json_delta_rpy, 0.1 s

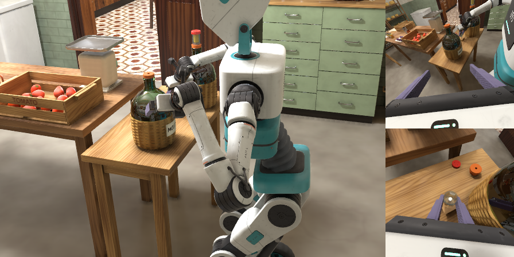R 486 -482 802, 42 -39 -82, -69 -73 -1, 37. L 297 215 1060, 43 -71 -55, -89 -45 -11, 128. Base. Camera -104 1563 1693, 21 -87 -45, -98 -21 -5

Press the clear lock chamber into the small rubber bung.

{"right": {"position": {"x": 1.7, "y": 7.1, "z": 15.8}, "rotation": {"roll": 0.0, "pitch": 0.0, "yaw": 2.7}, "grip": 0.22}}
